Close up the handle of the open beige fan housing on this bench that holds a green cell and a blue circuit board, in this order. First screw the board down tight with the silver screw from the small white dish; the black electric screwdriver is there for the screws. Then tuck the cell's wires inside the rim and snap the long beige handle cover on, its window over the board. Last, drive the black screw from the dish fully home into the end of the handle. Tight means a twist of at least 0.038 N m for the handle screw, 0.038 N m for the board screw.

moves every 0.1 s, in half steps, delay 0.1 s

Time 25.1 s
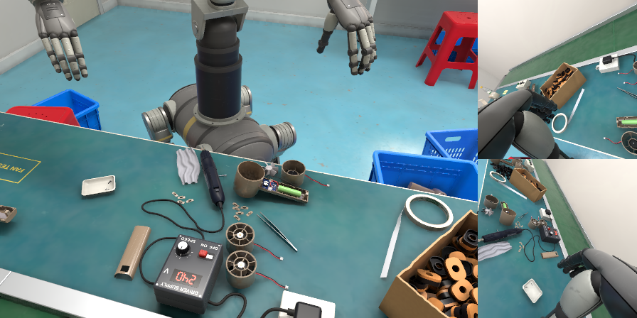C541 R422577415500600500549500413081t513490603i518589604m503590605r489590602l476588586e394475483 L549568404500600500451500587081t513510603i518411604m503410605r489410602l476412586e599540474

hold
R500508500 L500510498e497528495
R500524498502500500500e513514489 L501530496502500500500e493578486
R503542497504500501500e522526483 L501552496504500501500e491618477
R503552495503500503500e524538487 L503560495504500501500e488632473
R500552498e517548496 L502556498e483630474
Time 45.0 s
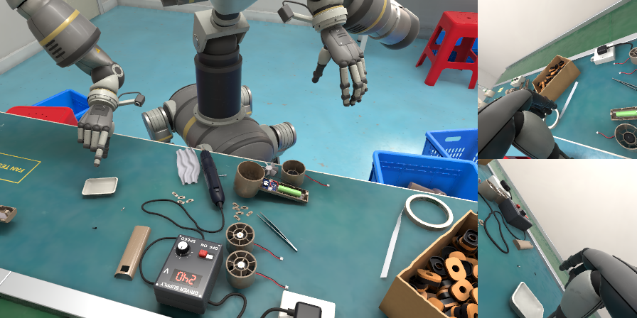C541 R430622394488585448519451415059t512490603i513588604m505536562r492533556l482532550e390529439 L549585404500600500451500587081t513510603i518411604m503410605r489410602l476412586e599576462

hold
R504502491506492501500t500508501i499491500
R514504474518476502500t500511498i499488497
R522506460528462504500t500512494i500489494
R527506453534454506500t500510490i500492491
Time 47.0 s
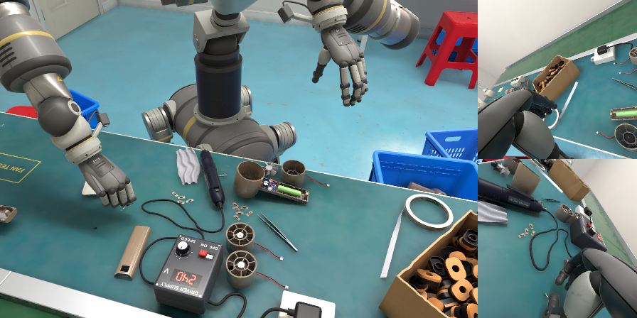C541 R444633373500600500581500442006t514525590i515551592m505536562r492533555l482533550e393536432 L549585404500600500451500587081t513510603i518411604m503410605r489410602l476412586e599576462

Rt501505498i501494497m500500498r500501498l500501499
Rt500501500i500501500m500501500r500501500l500500501
Ri500502501m500500501l500500501
R500502500t500499501m500500501r500500501l500500501
R500512498
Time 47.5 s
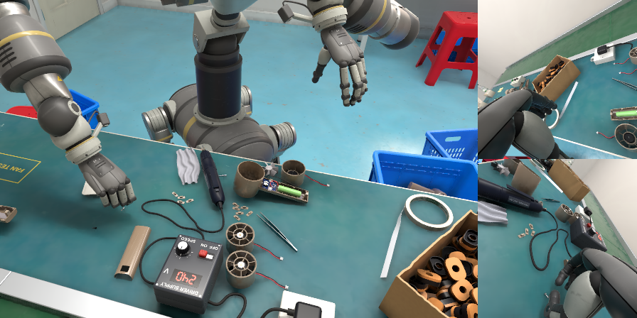C541 R444633373500600500581500442003t515528590i515550591m505537562r492534555l482533550e393536432 L549585404500600500451500587081t513510603i518411604m503410605r489410602l476412586e599576462

R500526498500502500500
R502532498
R500528498500502500500
R500516500
hold
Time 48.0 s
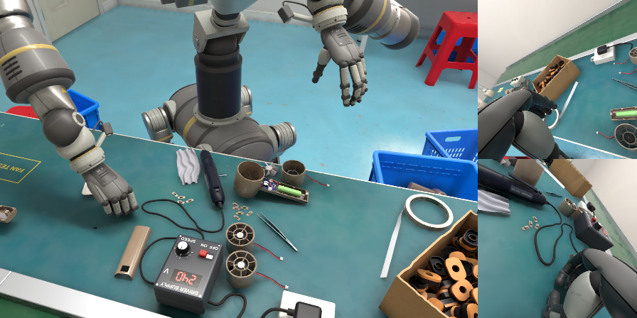C541 R444639372500600500581500441003t515528590i515550592m505537562r492534555l482533550e393540430 L549585404500600500451500587081t513510603i518411604m503410605r489410602l476412586e599576462

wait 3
R500502500
hold
R500502500
R500502500
hold
Ri499501500
hold
Rt500502500i500499500
Rt500505500i501496501
hold
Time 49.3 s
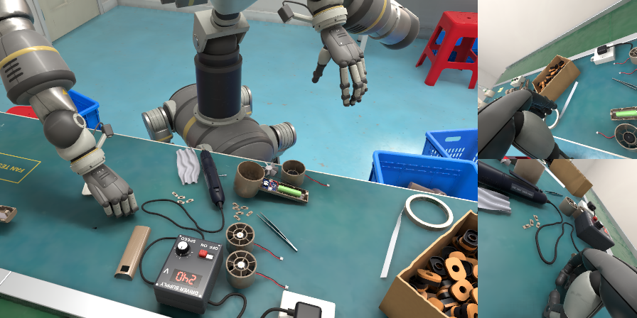C541 R444640372500600500581500441002t515529590i515550591m505537562r492534555l482533550e393541430 L549585404500600500451500587081t513510603i518411604m503410605r489410602l476412586e599576462

R500502500t500504500i500496500
Rt500503500i500495500
Rt500503500
Rt500499500i500499500
Rt500502498i500498498m500500498r500500498l500500498
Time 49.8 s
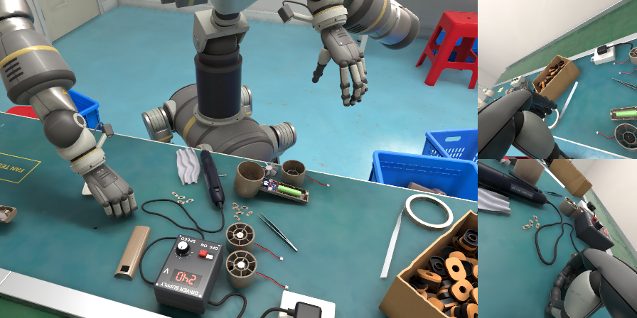C541 R444639372500600500581500441000t515533591i516545592m505536562r492534555l482533550e393541430 L549585405500600500451500587081t513510603i518411604m503410605r489410602l476412586e599576462

Rm500500497
Rt500504499i500497499r500500497
Rt500503499m500500497l501500498
Rm500500497r500500498
Rr500500498l501500498
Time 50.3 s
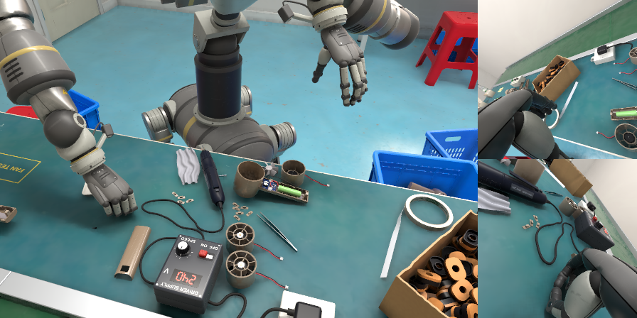C541 R444640372500600500581500441000t514533590i516545591m505537558r492534552l482533548e393541430 L549585405500600500451500587081t513510603i518411604m503410605r489410602l476412586e599576462

R500500500
R500494500
R500486500m500501499r500501498l500501499
R500480498
R500482498
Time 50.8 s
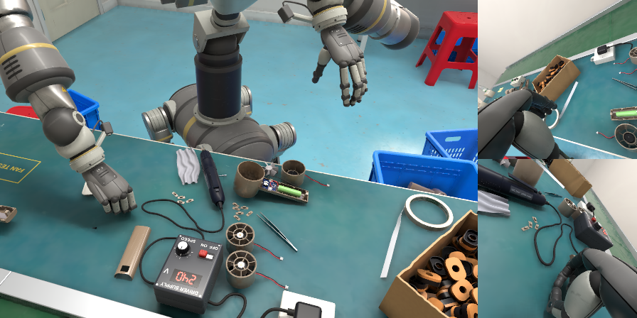C541 R444637372500600500581500441000t514533590i516545592m506537556r492535550l482534545e393539430 L549585404500600500451500587081t513510603i518411604m503410605r489410602l476412586e599576462

R500490500
hold
hold
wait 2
Re506492491
hold
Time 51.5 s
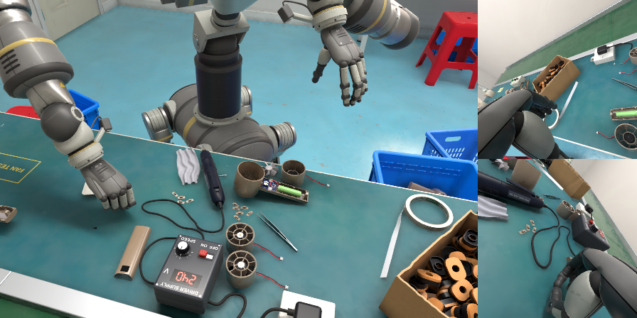C541 R444636372500600500581500441000t514533590i516545592m506538556r492535549l482534545e394537430 L549585404500600500451500587081t513510603i518411604m503410605r489410602l476412586e599576462

Re509486488
Re511484486
hold
Re509488490
hold
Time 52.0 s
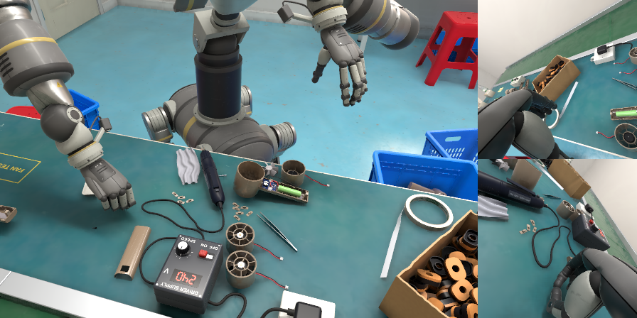C541 R444636373500600500581500441000t514533590i516545592m506538556r492535549l482534545e395535428 L549585405500600500451500587081t513510603i518411604m503410605r489410602l476412586e599576462

Re509490490
hold
Re511488488
hold
Re510486490
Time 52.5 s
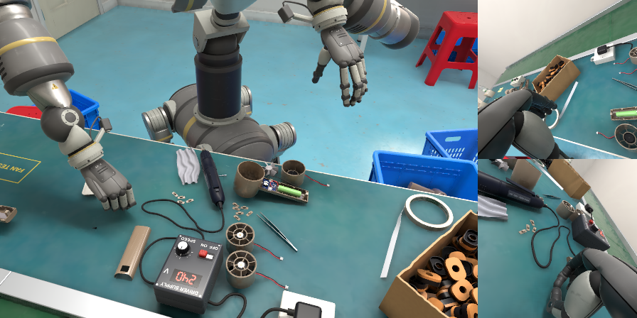C541 R444636372500600500581500441000t514533590i516545592m506538556r492535549l482534545e398532425 L549585404500600500451500587081t513510603i518411604m503410605r489410602l476412586e599576462

hold
Re511492488
hold
Re510488490
hold
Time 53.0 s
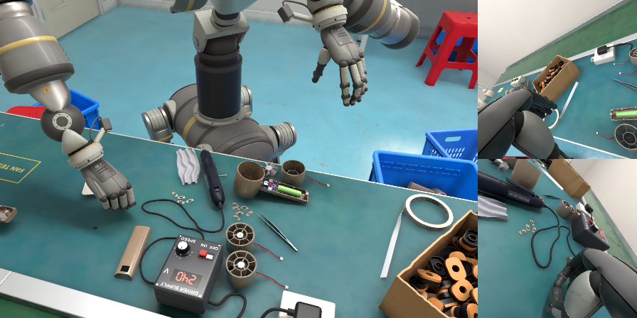C541 R444636372500600500581500441000t514533590i516545592m506538556r492535549l482534545e401529422 L549584405500600500451500587081t513510603i518411604m503410605r489410602l476412586e599576462

Re513488489
hold
R502480498e516472491
R502446498500502500500e523442499
R519428498500514500500
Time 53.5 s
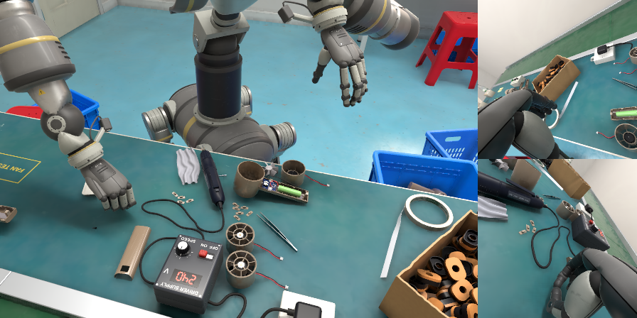C541 R444633372500600500581500441000t514533590i516545592m506538556r492535549l482534545e405521421 L549584404500600500451500587081t513510603i518411604m503410605r489410602l476412586e599575462

R546436498500532500500
R565452494500544500500
R573468494502550500500t502503499i501497498
R579476494502552500500
R582478492500552500500
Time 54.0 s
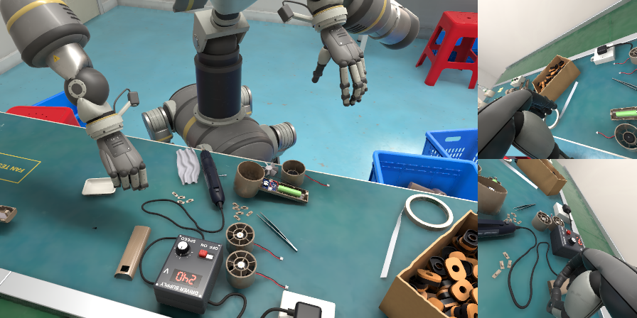C541 R459619371500600501556501417000t515533590i516545592m506538556r492535549l482534545e396530428 L549584405500600500451500587081t513510603i518411604m503410605r489410602l476412586e599576462

R578476491498554500500
R574478490498556502500
R572480490500554502500e556704472
R576480493500554500500e592666455
R578486491498552498500e608620449
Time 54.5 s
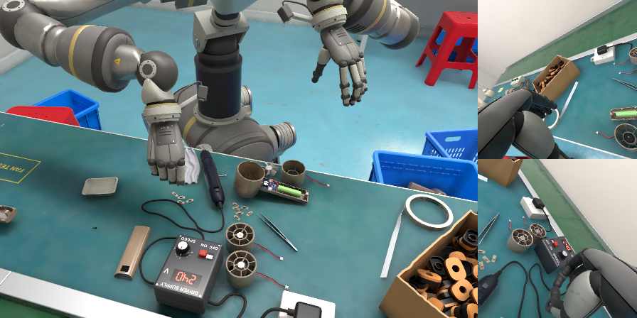C541 R477614369501600500515500401000t516533591i516545591m506538556r492535549l482534545e400567424 L549585404500600500451500587081t513510603i518411604m503410605r489410602l476412586e599576462

R576498489495552493500e611594454
R573510484494552488500e608578465
R572518482491550486500
R572520482489548483500
R570522483489548483500
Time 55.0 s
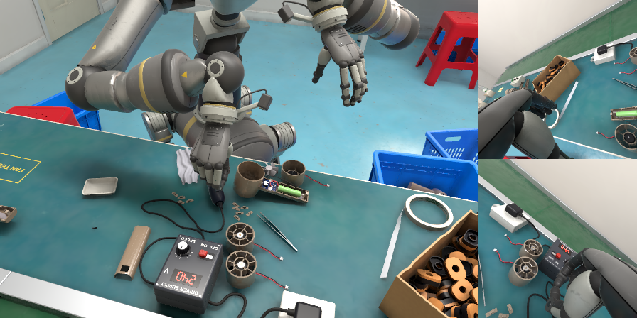C541 R498614365509599494467498406000t516533591i516545591m506538556r492535549l482534545e428593414 L550585404500600500451500587081t513510603i518411604m503410605r489410602l476412586e599576462

R572524482489548483500
R572524482488548483500
R570530481488546483500
R567546478489544483500
R552562477494532488500
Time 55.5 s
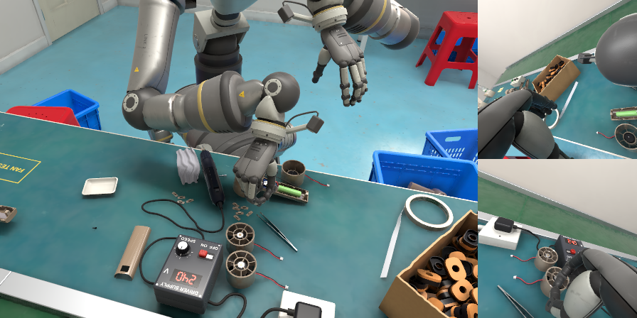C541 R517620360519596478429498429000t516533591i516545591m506538556r492535549l482534545e455604414 L549585404500600500451500587081t513510603i518411604m503410605r489410602l476412586e599576462

R532570479497514493500
R512556484498504498500
R504528493
hold
hold
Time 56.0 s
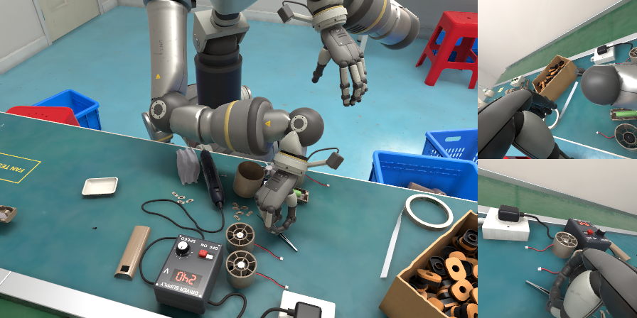C541 R525634355521594473419500441000t516533591i516545591m506538556r492535549l482534545e466608417 L549585404500600500451500587081t513510603i518411604m503410605r489410602l476412586e599576462

hold
R496508499
R496514499
R496518499
R498514500
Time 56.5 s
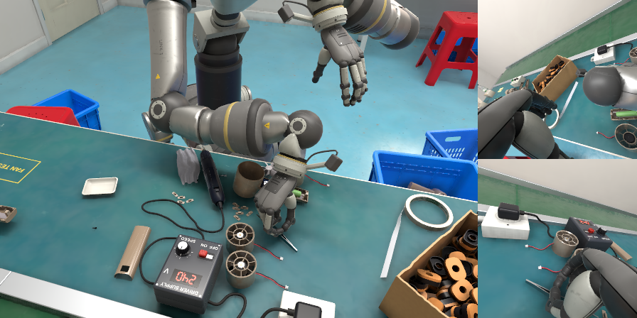C541 R525636355521594473420500441000t516533591i516545591m506538556r492535549l482534545e465608418 L549585404500600500451500587081t513510603i518411604m503410605r489410602l476412586e599576462

hold
R500504500
R500502500
hold
Rt500502499
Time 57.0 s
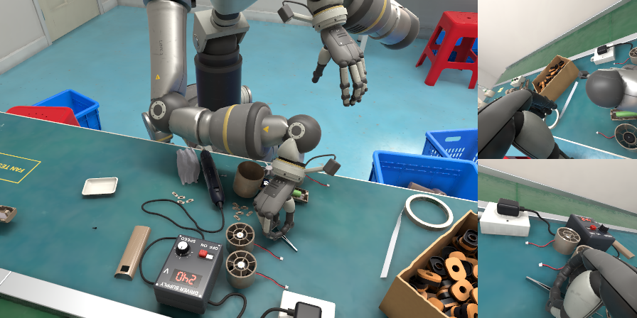C541 R525637355521594473420500441000t516533591i516545591m506538556r492535549l482534545e465609418 L549585404500600500451500587081t513510603i518411604m503410605r489410602l476412586e599576462

Rt500501500i500499500
Rt500499500i500501500
hold
Rt500498500i500502500
Rt500496500i500504500m500500502r500500502l500500501
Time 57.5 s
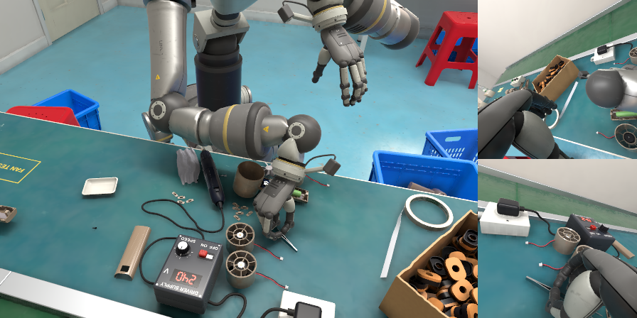C541 R525637355521594473420500441000t516532591i516546591m506538556r492535549l482534545e465609418 L549585404500600500451500587081t513510603i518411604m503410605r489410602l476412586e599576462

Rt499496500i499505500m500499504r500498503l500499502
Rm500500504l500498503
Rm500499504r500499503
Rl500500501
Rl500500501
Rm500500501r500500501
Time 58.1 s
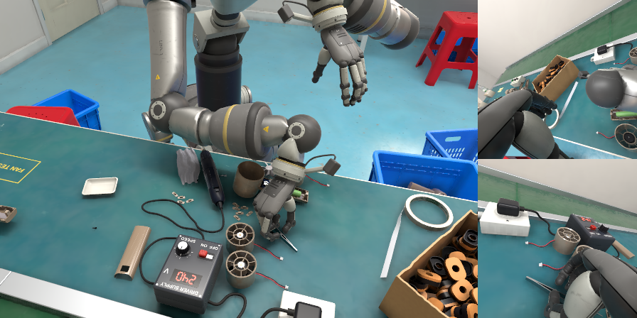C541 R525637355521594473420500441003t515528591i515551592m506536562r492533554l482532549e465609418 L549585404500600500451500587081t513510603i518411604m503410605r489410602l476412586e599576462

Rr500500501l501500501
hold
Rr500501501l500500501
R500498500500496502500
R500486500499482504500
R500474500500468508500
R498478498501452513500
R500490498503440515500e444476483
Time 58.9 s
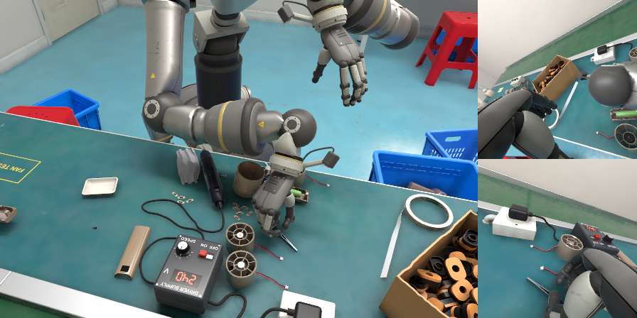C541 R525634355521595476431497428003t515528591i515551592m506536562r492534555l482532550e462608417 L549585404500600500451500587081t513510603i518411604m503410605r489410602l476412586e599576462

R498498498503434515500e440472482
R500496498503432515500
R500496498502432517500
R501496496502434517500
R500498498503434515500
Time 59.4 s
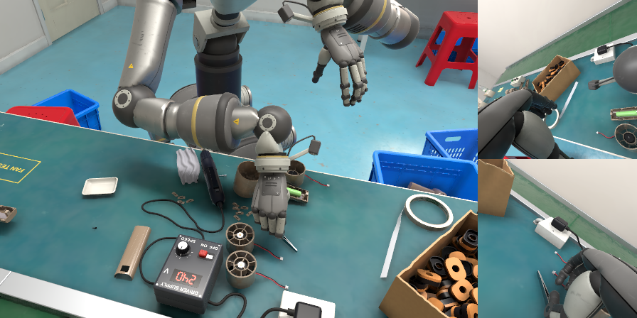C541 R525633355516598490485492401003t515528591i515551592m506536562r492534555l482532550e448601413 L549585404500600500451500587081t513510603i518411604m503410605r489410602l476412586e599576462

R500498498503434515500e461462481
R500496498502434517500
R500496498502434517500
R500498500503440513500
R500498498504452511500
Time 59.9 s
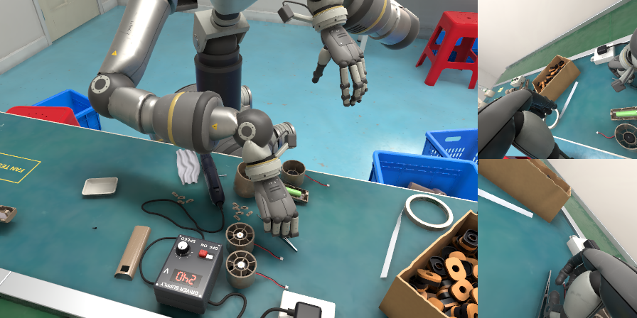C541 R524632355503600499550497413003t515528591i515551592m506536562r492534555l482532550e438590408 L549585404500600500451500587081t513510603i518411604m503410605r489410602l476412586e599576462

R500498498503472507500
R500498500
R500502502500498500500
hold
hold
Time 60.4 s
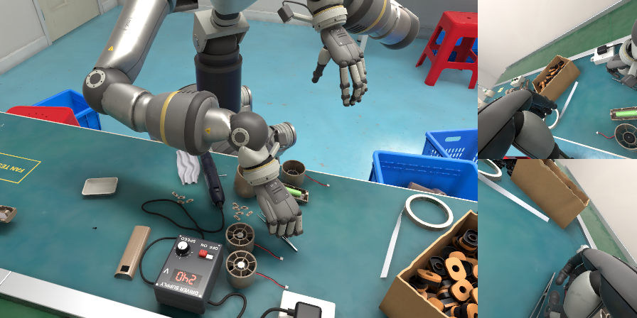C541 R524632355501600500560500420003t515528591i515551592m506536562r492534555l482532550e438589407 L549585404500600500451500587081t513510603i518411604m503410605r489410602l476412586e599576462

R498512500
R498522500500502502500
R498526502
R500520500
R500512500
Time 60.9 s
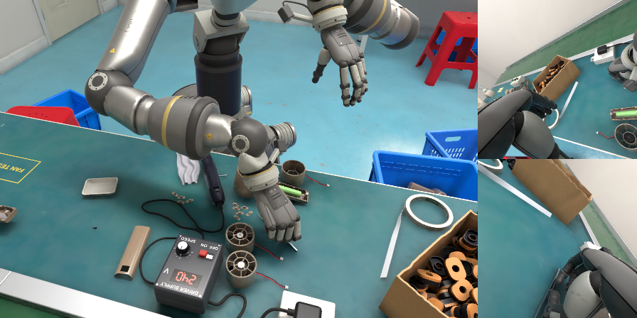C541 R524636355500600500560500420003t515528591i515551592m506536562r492534555l482532550e438590407 L549585404500600500451500587081t513510603i518411604m503410605r489410602l476412586e599576462

hold
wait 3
R500502500
hold
hold
R500502500
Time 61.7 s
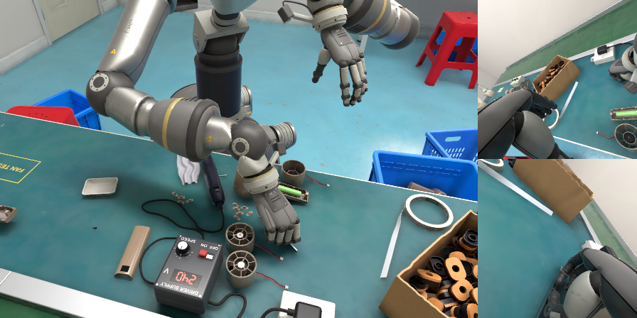C541 R524637355500600500560500420003t515528591i515551591m506536562r492534555l482532550e439591408 L549585404500600500451500587081t513510603i518411604m503410605r489410602l476412586e599576462

hold
hold
Rt500503500i500497501
Rt500505500i500496500
Ri500495500
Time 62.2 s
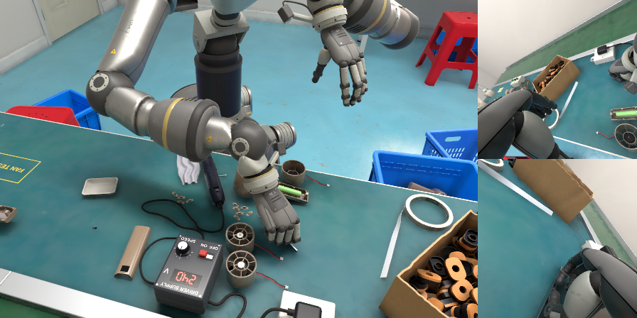C541 R524637355500600500560500420001t515529591i515549592m506536562r492534555l482532550e439591408 L549585404500600500451500587081t513510603i518411604m503410605r489410602l476412586e599576462

Rt500504500i501495500
Rt500503500
Rt500503500i501496500
Rt500500499i500499499
Rt500502498i500497498m500500498r500500498l501501498
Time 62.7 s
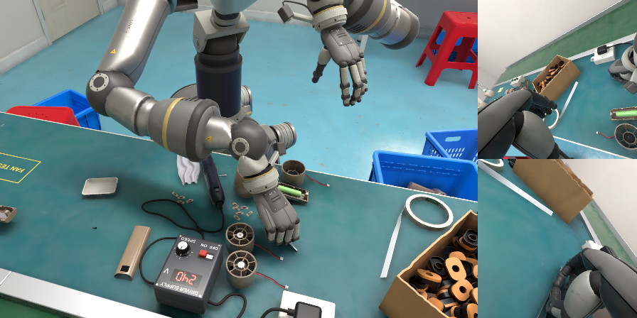C541 R524637355500600500560500420000t515533591i516545592m506536562r492534555l482532550e439591408 L549585405500600500451500587081t513510603i518411604m503410605r489410602l476412586e599576462

Rm500500497
Rt500503498r500500497
Rm500500497l500500498
hold
Rm500500497r500500498l500500498
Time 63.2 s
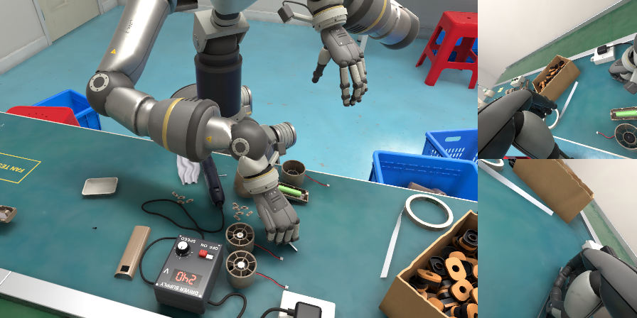C541 R524637355500600500560500420000t514533590i516544591m506536558r492534552l482533547e439591408 L549585404500600500451500587081t513510603i518411604m503410605r489410602l476412586e599576462

R500496500
R500488500
R500480500m500501499r499501499l500501499
R500478500
R500484500t501502499
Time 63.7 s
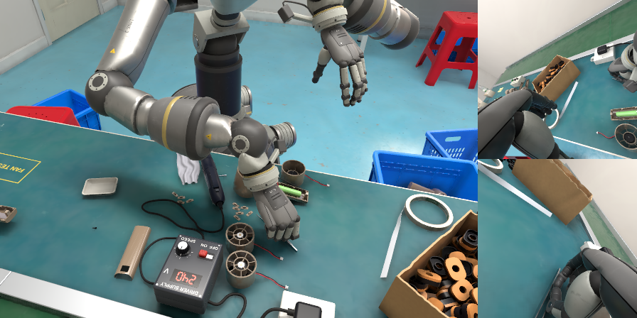C541 R524635355500600500560500420000t514533590i516545591m506537556r492534550l482534545e438590407 L549585404500600500451500587081t513510603i518411604m503410605r489410602l476412586e599576462

R500492498m500500501
Rl500500501
hold
hold
hold
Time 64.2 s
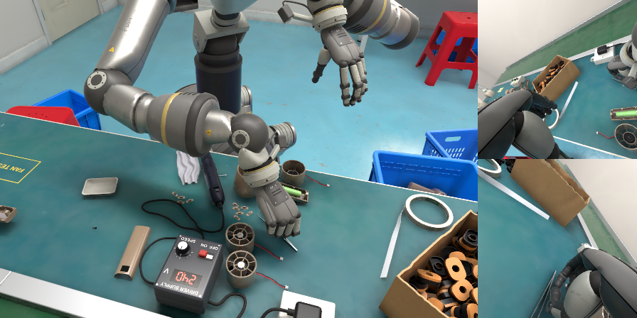C541 R524633355500600500560500420000t515533590i516544591m506537556r491535550l482534546e438589407 L549585404500600500451500587081t513510603i518411604m503410605r489410602l476412586e599576462

Li501500500r500507501l500501501
Lm501500500r500532497l501517506
Li502500500m502500500r501553476l505544499
Lr502547460l506553476
Lr501524458l504536460
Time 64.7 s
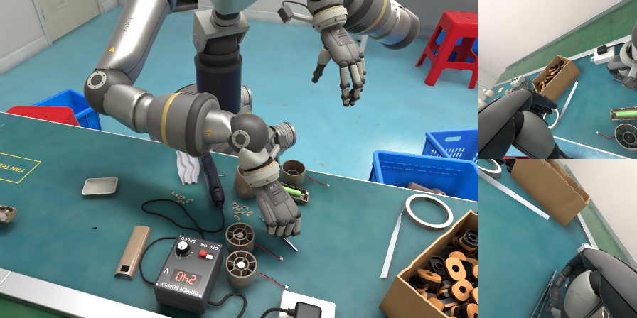C541 R524633355500600500560500420000t515533590i516544591m506537556r491535550l482534546e438589407 L549585404500600500451500587081t513510603i519411604m504410605r490443598l478432592e599576462

Lr501504475
Lr500500493
Lr500500498l501500497
R500482502 L502510492499506506500t500497501i500506501m500503500r500500498l500500498e512498509
R499452506 L503528478498518518500t500493501i500510501m500507500e529500527
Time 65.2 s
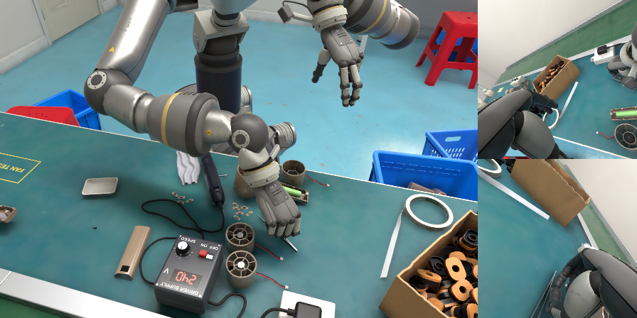C541 R524633355500600500560500420000t515533590i516544591m506537556r491535550l482534546e438589407 L549585404500600500451500587081t513511603i520411604m505411605r491467557l482468552e600576463

R501434515500510502500 L506542466496526528500t500490501i500512501m500510500e533518543
R504436530499524506500 L505550458494532534500t500489500i500511500m500511500e522542548
R505456542500534508500 L506556454494536536500t500490500i500504500m500511500e508558545
R504478546500540510500 L507560452495536538500t500495500i500504500m500505500
R504492546497544512500 L507560452493536537500t500496500m500504500
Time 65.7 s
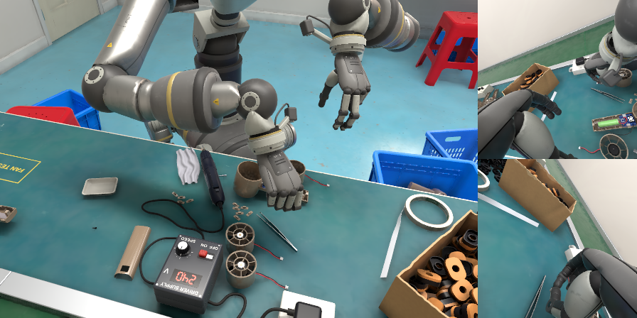C541 R524620361497600500547501412000t515533590i516544591m506537556r491535550l482534546e439586405 L550595396476597500474494596060t513498604i520426605m505424605r491466555l482468551e605583472

R506496546497546512500 L507556452493536537500t500491500i500505500m500503500l501499499
R506498546497546512500 L507558452493534537500t500499500i500500499m500501500
R506498545497544512500 L505560452493534537500t500494500i500502500m500503500
R505500542500540510500t500503499 L499562461493528531500t500502500i500499500m500501500
R504502538500534508500l501500499e538486486 L487562475495520521500t500502500
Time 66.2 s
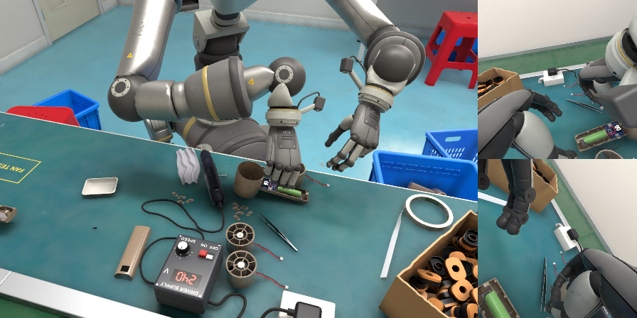C541 R525618374486599501504502400000t515533590i516544591m506537556r491535550l482534546e454593405 L550612382444582510511496599049t513490605i520429605m505429605r491466555l482467550e599593474

R504506536500530508500m500500499e524432456 L478566487497514514500m500499500
R497518524498526508500r500500499e517422455 L472568496498508508500
R488544516499520506500e506470483 L469574503
R489546512502512502500e501506504 L472558504
R496524507 L487528503
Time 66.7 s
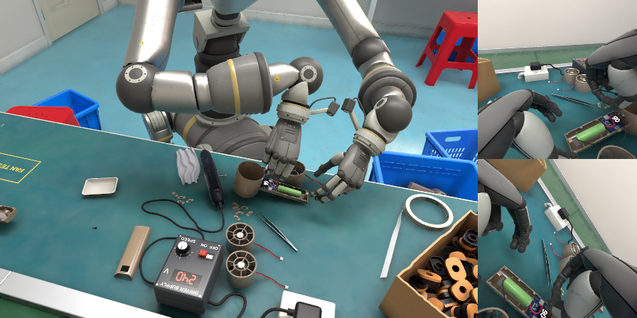C541 R525623381481598503481500402000t515534590i516543591m506537556r491535550l482534545e458582399 L544628380437577514521500598052t513493605i520429605m505428605r491466555l482467550e592599473

hold
Ri500499500
Rm500500501r500500501
R501488488500498500500t500501500l500500501
R501466469500490500500t500498500i500502500m500499503r500500502
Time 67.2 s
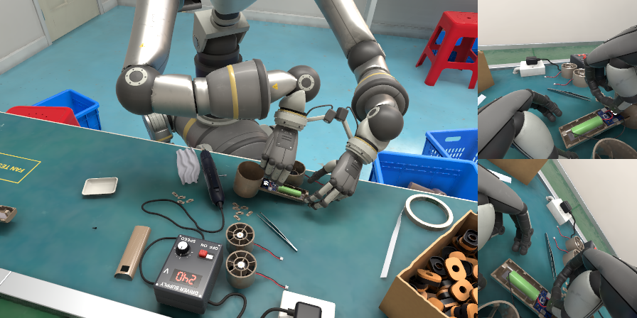C541 R524626382481598504480501402000t515534590i516544591m506537556r491535550l482534545e457583399 L543632380437576514521500598052t513493605i520429605m505428605r491466555l482467550e590601474

R500462457501476496500t500495500i499506500m499499504r500500503l500500503
R498482454504458493500t500494500i499507500m499500503r500500503l501499504
R496502456504448491500m500500502l501498503
R496510456503444488500m500500502r500500502l500499502
R497512458503442488500m500500502e437478506
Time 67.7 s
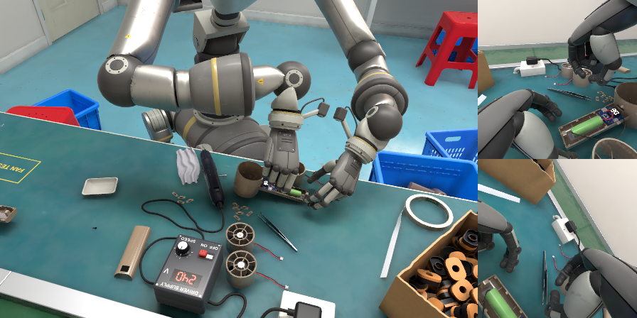C541 R524621371486599501513503401003t515528590i515551591m505536560r491535554l482533549e445577399 L543632380438577513520500598052t513493605i520429605m505428605r491466555l482467550e590601474

R497512458503442488500m500500502e443476507
R497512458503442486500r500499501
R497512460503442486500
R496514462503444488500
R501516467502444492500
